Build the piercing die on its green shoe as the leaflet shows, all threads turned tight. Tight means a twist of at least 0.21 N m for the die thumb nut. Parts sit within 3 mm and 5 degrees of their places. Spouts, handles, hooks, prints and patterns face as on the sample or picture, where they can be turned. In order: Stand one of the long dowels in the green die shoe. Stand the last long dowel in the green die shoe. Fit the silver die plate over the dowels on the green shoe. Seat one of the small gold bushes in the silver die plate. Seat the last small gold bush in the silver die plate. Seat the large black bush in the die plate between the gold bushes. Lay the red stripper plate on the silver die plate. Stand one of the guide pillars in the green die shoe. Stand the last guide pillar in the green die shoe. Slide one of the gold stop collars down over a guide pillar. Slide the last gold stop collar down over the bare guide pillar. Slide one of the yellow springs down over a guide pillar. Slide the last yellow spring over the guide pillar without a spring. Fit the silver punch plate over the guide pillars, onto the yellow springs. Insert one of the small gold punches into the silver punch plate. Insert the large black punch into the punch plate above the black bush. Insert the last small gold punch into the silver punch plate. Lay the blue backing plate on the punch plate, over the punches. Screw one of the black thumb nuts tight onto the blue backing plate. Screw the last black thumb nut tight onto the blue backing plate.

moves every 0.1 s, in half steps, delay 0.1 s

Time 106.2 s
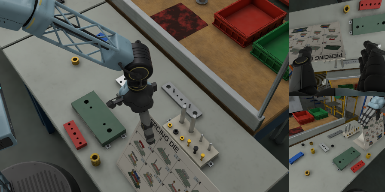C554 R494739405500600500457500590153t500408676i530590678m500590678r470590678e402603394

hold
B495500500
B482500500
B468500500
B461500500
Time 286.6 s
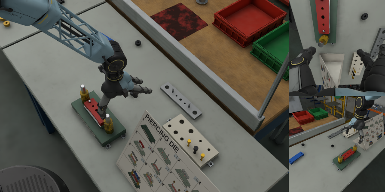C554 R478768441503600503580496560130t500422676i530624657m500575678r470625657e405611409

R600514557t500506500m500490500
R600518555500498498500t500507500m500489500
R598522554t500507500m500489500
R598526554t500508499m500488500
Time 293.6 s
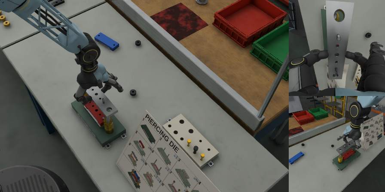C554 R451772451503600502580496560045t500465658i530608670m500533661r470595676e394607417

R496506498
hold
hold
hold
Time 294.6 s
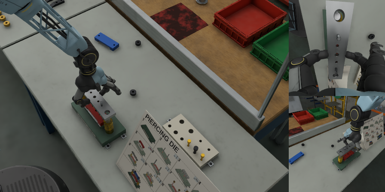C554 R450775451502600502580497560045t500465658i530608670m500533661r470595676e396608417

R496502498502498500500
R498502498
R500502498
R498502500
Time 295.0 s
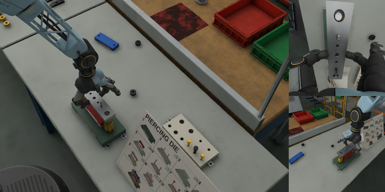C554 R449777451502600503580497560045t500465658i530608670m500533661r470595676e397608417

R498502500
R498500500
R500502500
R500502500
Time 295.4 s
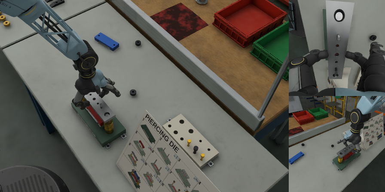C554 R449779451502600503580497560045t500465658i530608670m500533661r470595676e399609418

hold
hold
hold
hold
hold
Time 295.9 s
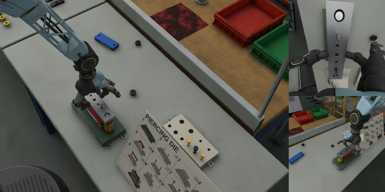C554 R449780451502600503580497560045t500465658i530608670m500533661r470595676e400610418

R500516500
R498538500
R500540502
R500520502
R498506500500502500500
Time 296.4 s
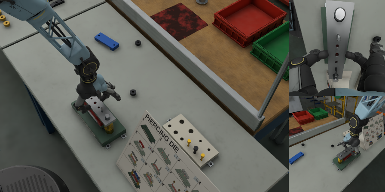C554 R449786451502600503580497560045t500465658i530608670m500533661r470595676e405614421

R498510500t500517492m500473487
R500504500t500506498m500490497
R500500500t500499501m500499500
R500498500m500500501
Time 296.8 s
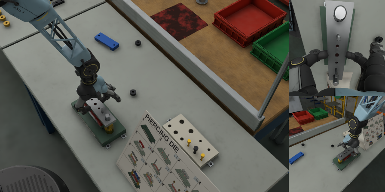C554 R449788451502600503580497560046t500465657i530608670m500533661r470595676e406615422

R500498500t500500502
R498496500t500500503m500500499
R498494500t500498506m500502500
hold
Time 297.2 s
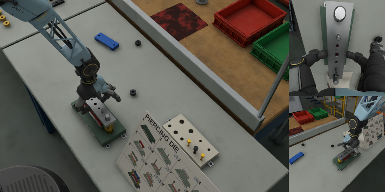C554 R449787451502600503580497560050t500462660i530608670m500535662r470595676e406614421

Rm500502501
R500500498m500501501
Rt500500499i500506496m500502504r500511494
Rt500500498i500509493m500501503r500519490
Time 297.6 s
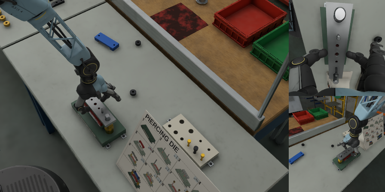C554 R449787451502600503580497560054t500460665i530608670m500537662r470595676e405614421

R502486500t500504493i500516487m500495497r500528481
R504462500t500508493m500490495r500520485
R522442500t500510495m500488496
R550432500t500497502m500490499
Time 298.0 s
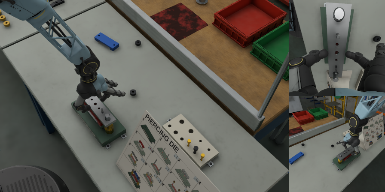C554 R449784451502600503580497560046t500464660i530621660m500533661r470619662e403612420

R582446503498500502500m500494500
R604468503t500494502m500499499
R612494501498500502500t500504497i500497502m500492496r500503497
R614510500t500501497i500501500m500498500r500505496
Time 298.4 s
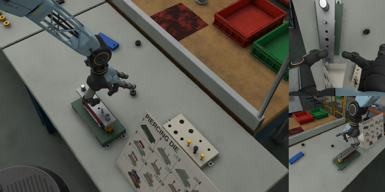C554 R463773451501600502580498560039t500462661i530624657m500524660r470620661e402611416

R613518497498500500500t500504498i500501499
R613522495498500500500t500505500
R611524487t500509500
R610524477500502500500
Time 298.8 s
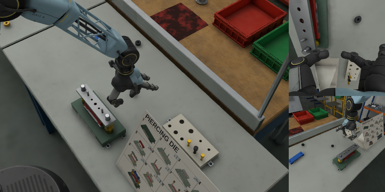C554 R486776451500600501580500560033t500466658i530624657m500522660r470623659e416621417

R607524469500502500500t500506499
R605524463498502500500t500506497i500497503m500490496r500500499e562562479
R600524452498500500500t500500499i500501500m500501500r500502498e558560475
R597524444498500500500t500499500m500501500r500502498
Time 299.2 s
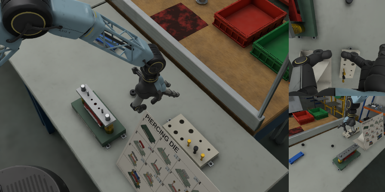C554 R507781445498600500581501559023t500474658i530624657m500520659r470622659e429633414

R592522437t500500501i500501499m500505502r500503497
R588524433498502500500r500505496
R584524427
R583524425r500504496
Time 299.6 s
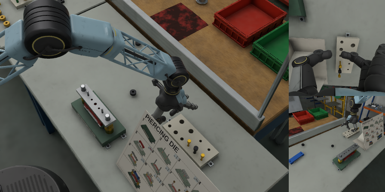C554 R526785433497600499581503559024t500474658i530623659m500522660r470621660e440646409

R576524432498500500500i500503497r500501499
R567524441
R550524458
R535520471
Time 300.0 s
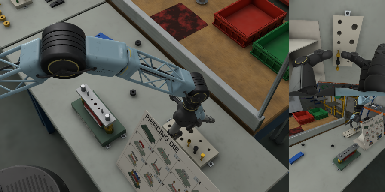C554 R541790420496600498581504559024t500475658i530622659m500522660r470625657e448659403

R517514483
R509508493
R502506498
hold
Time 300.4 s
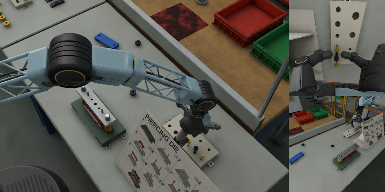C554 R546793416496600498581504559024t500475658i530622659m500522660r470625657e451665401

hold
hold
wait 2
R498504500
R498510500
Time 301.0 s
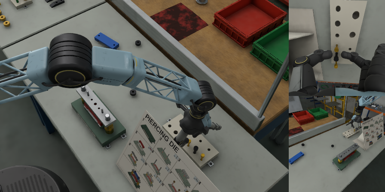C554 R546794415497600498581504559024t500475658i530622659m500522660r470625657e451665401

R498516500
R500516500
R500514502
R500510502t500502500i500502498m500498500
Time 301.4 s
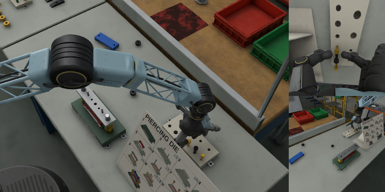C554 R546797415497600498581504559024t500475658i530622659m500522660r470625657e452666401

R500508500t500505500m500495500
R500506500m500495500
Rt500504500i500503497m500495500
Rt500503500m500495500
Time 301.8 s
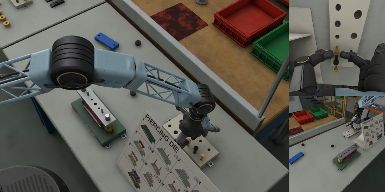C554 R546798416497600498581504559016t500479658i530621660m500518660r470625657e452667401

Rt500503500m500495500
Rt500503500m500495500
Rt500504500m500495500
Rt500500499m500498498r500499501
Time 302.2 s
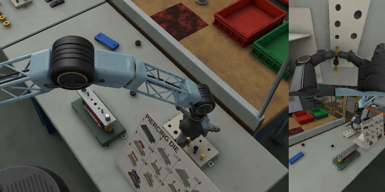C554 R546798416497600498581504559009t500481658i530621660m500513661r470625657e452667401

Rt500502498i500501499m500495497r500496503
Ri500498501r500494506
Rt500504498i500497502m500495498r500493506
R498492500i500497502m500494497r500492506
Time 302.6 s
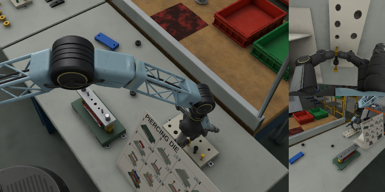C554 R546798416497600498581504559008t500481658i530617664m500512660r470620661e452667401

R498476498t500505498i500498501r500492506
R498460500i500499501m500493496r500492506
R498452502i500499500m500492496r500492505
R483448517t500505497i500500499r500492505
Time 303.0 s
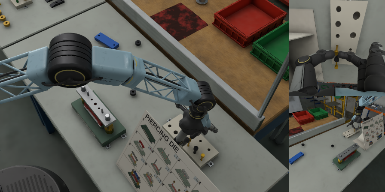C554 R546793416497600498581504559008t500482658i530609669m500512660r470611668e451665401

R459446539i500499501r500493504
R435446561i500493504r500493504
R422456572
R417468575i500495503r500495503
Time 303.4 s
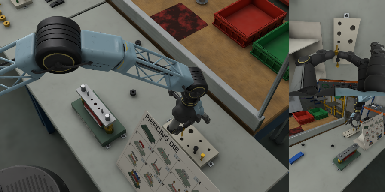C554 R537783424497600498581503558008t500482658i530605671m500512660r470602673e445653404

R415474575i500496502r500496502
R413476575502498500500
R410478571
R406478564i500497501r500499500
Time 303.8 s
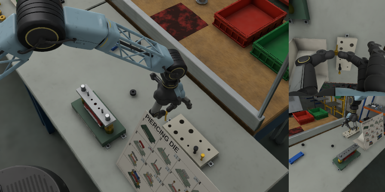C554 R520778439498600498581502559008t500482658i530600674m500512660r470597676e435640411

R401478560e448446520
R397478552i500497501r500498500
R394478543i500497501
R391478535
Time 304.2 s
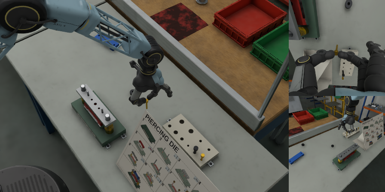C554 R500774450498600498581502559008t500482658i530597675m500512660r470595676e425628416

R387478529500498502500
R386478519
R385478510
R385480506
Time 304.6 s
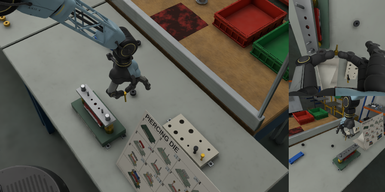C554 R477769455498600498580502560008t500482658i530595676m500512660r470595676e411617419

R385480504
R391484503
R404490502
R424496502
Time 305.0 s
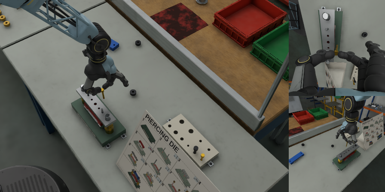C554 R455766456498600498580502560008t500482658i530595676m500512660r470595676e397608418

R448500502
R470504501
R484506501502498502500
hold
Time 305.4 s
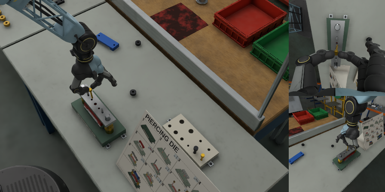C554 R445766456498600498580503560008t500482658i530595676m500512660r470595676e390605418

R500502500
R500500500
hold
hold
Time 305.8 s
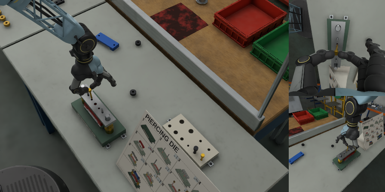C554 R445767457497600499580503560008t500482658i530595676m500512660r470595676e390605418

hold
R502504504494500501500
R501510506492502505500
R501512508492500503500
R500512502
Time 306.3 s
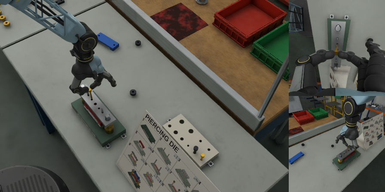C554 R445767457496600496580506560008t500482658i530595676m500512660r470595676e392606420

R500508500500500500500t500506497m500493497
R500508500
R502510500
R500508500
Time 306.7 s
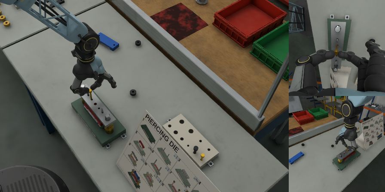C554 R445770457495600495580507560008t500482658i530595676m500513660r470595676e394607422

R498506498
hold
hold
R498502500
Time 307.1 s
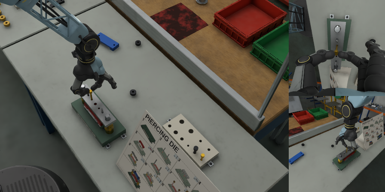C554 R445770457495600495580507560008t500482658i530595676m500513660r470595676e394607422

hold
R500504500
R500506500
R498516500
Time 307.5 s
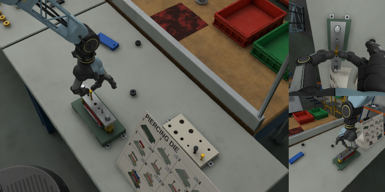C554 R445771457495600495580507560008t500482658i530595676m500513660r470595676e394607422

R498526500
R498536498
R500538498
R498540498
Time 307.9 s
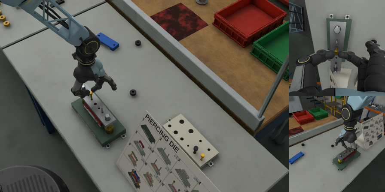C554 R445774458495600495580507560008t500482658i530595676m500513660r470595676e397609423

R498540500
R498536500
R500530500
R500522500
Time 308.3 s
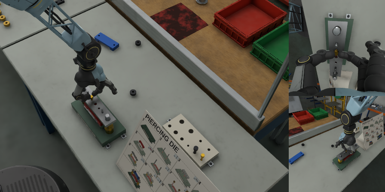C554 R445781457495600495580507560008t500482658i530595676m500513660r470595676e401613426

R500522500
R500518500
R500516500t500505498m500492497
hold
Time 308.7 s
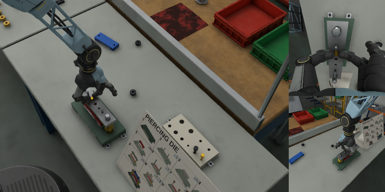C554 R445783457495600495580507559008t500482657i530595676m500513659r470595676e403614427

hold
R500514500
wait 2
R500510500
R500506500t500504500m500493498
R500502500t500501500m500498499
R500498500t500499500m500501500
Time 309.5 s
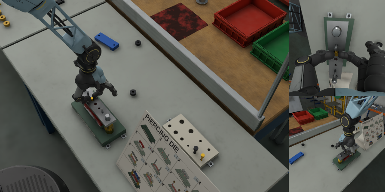C554 R445783457495600495580507560008t500481657i530595676m500513660r470595676e403614427

R500496500
R500494498
R500494498t500498500i500502499m500502500r500502499
R502492498i500515492m500503500r500514493
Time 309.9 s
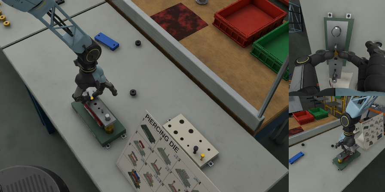C554 R445783457495600495580507560010t500480657i530595676m500513660r470595676e403613427

R516482499t500495501i500517491m500507500r500517491
R536474497t500492501i500516490m500509500r500520488
R573482492t500494501i500515489m500508500r500517488
R601496488i500513490r500512491
